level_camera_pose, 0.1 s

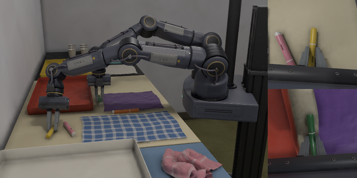R -170 509 1403, 0 100 1, 98 0 18, 15. L -319 511 1074, -2 87 -50, -100 0 3, 15. Base. Camera 528, 0 31 95, 100 0 0
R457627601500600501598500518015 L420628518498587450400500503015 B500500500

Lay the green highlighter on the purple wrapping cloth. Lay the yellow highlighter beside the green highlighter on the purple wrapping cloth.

R457627601499600501598500518000 L420628519498587450400500503000
